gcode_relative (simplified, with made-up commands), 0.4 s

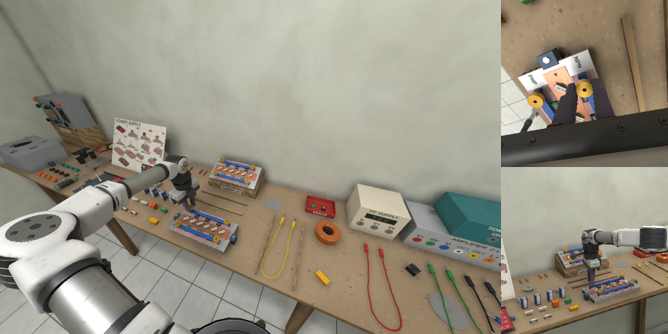R 794 108 70, 1 0 -100, 71 -70 1, 22. Base. Camera 255 -22 637, 78 -21 -59, -25 -97 0

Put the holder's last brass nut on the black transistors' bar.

G91 G1 X0.4 Y0.2 Z-11.3 A0.0 B0.0 C0.0 S0.2
